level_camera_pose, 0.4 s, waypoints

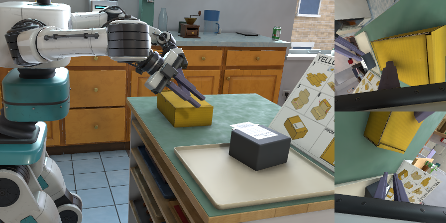R 116 319 1072, 80 60 5, 50 -71 49, 17. L 90 350 1247, 32 62 -71, -8 77 63, 0. Base. Camera 433, 2 32 95, 100 -6 0
R529580518580560505550429549017 L522588562532562429492577563000 B500500500

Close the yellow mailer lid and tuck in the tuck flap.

R539581512585552490552415509025 L522588562531563429492576564000
